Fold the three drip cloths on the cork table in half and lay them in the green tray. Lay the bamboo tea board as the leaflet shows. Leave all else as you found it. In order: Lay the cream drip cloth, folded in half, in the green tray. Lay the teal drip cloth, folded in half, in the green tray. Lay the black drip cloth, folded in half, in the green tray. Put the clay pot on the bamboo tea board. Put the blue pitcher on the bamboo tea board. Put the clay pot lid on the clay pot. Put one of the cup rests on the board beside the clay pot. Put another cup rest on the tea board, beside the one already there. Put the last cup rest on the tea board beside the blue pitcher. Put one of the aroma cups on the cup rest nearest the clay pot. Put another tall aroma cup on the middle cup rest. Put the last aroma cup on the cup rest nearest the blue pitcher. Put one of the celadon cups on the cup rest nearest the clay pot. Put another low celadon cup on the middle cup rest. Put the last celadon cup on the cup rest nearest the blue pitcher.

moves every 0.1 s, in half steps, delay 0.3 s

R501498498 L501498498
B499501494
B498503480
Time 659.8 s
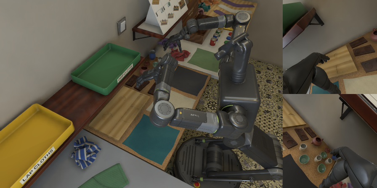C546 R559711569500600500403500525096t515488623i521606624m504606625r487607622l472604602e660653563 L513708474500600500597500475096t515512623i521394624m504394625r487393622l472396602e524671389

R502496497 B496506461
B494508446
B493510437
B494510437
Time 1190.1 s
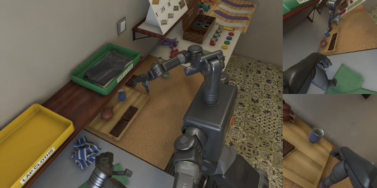C546 R501744503499600502412498547096t515491624i521603625m504602626r487603622l472601604e590695534 L466726356499599510508510401046t515484624i521423625m504422625r487422622l472420609e526674279

R481510568r500501500
R478510566t500499500r500501500
R476508562500500500500i500502500
R476508552r500501500
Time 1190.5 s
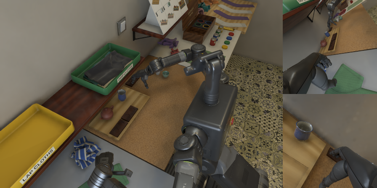C546 R499745516499600501412498548096t515489623i521603625m504604626r487605622l472603603e594694535 L466726356499599510508510401046t515484624i521423625m504422625r487422622l472420609e526673279

R481506538t500499500m500501500
R487504528
R494500515
hold
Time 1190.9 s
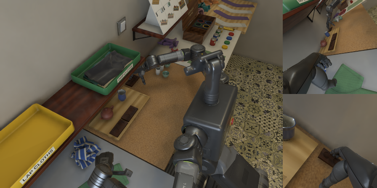C546 R494747528499600500412499548096t515488623i521606624m504605626r487607622l472604602e593695534 L466726356499599510508510401046t515484624i521423625m504422625r487422622l472420609e526673279

hold
hold
hold
R499500502
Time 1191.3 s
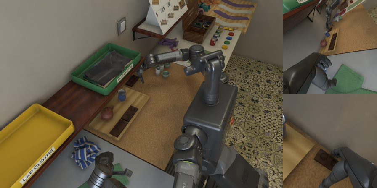C546 R492748532499600501412499548096t515488623i521604625m504606626r487607622l472604602e592695534 L466726356499599510508510401046t515484624i521423625m504422625r487422622l472420609e526673279

R496500502
R492502504
R490504503
R493506502
R496508502
R499510502
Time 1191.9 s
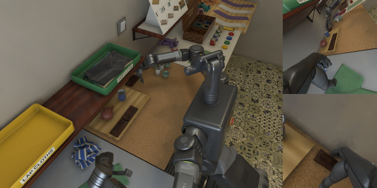C546 R491749532499600501412498548096t515488623i521604625m504606626r487607622l472604602e591696534 L466726356499599510508510401046t515484624i521423625m504422625r487422622l472420609e526673279

R500510500
R503510500
R503510500
R503508500
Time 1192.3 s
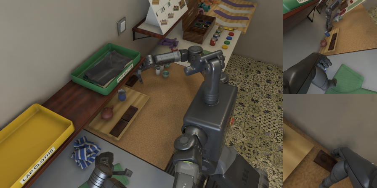C546 R489751532499600501412498548096t515488623i521604625m504606626r487607622l472604602e590696534 L466726356499599510508510401046t515484624i521423625m504422625r487422622l472420609e526673279

R502504501
hold
hold
R501498498
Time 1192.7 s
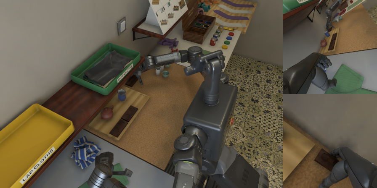C546 R490753532499600501412499548096t515488623i521604625m504606626r487607622l472604602e590697534 L466726356499599510508510401046t515484624i521423625m504422625r487422622l472420609e526673279

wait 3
Rt500502501i500499500m500498500r500497500l500499501
Ri500499500
Rt500504501i500498500l500498501
Rt500502501i500502500m500501500r500495500l500497502
Rt500508502i500499500m500498500r500494500l500496502
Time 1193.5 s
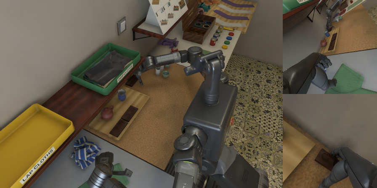C546 R489753532499600501412498548096t515488623i521603625m504606626r487606622l472604603e590698533 L466726356499599510508510401046t515484624i521423625m504422625r487422622l472420609e526673279

Rt500513503i500497501m500496500r500497500l500498501
Rt500518503i500493502m500494500
Rt500497499i500501499m500498500
Rt500493499i500503499m500501500
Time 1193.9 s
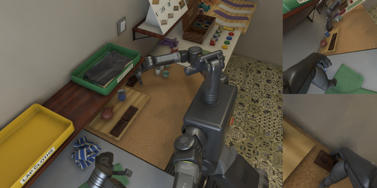C546 R489753532499600501412498548095t515492624i521600626m504605626r487600622l472600604e590698533 L466726356499599510508510401046t515484624i521423625m504422625r487422622l472420609e526673279

Rt500498500i500501500m500499500
Rt500511501i500496500m500497500
Rt500514502m500496500
Rt500510501i500496500
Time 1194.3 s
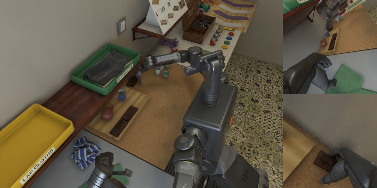C546 R489753532499600501412498548084t515499626i521596627m504601626r487600622l472600605e590698533 L466726356499599510508510401046t515484624i521423625m504422625r487422622l472420609e526673279

Rt500506500i500498500m500497500
Rt500499499i500501500m500499500r500497500l500498501
Rt500502499i500499500m500499500
Rt500504499i500497500m500498500r500498500
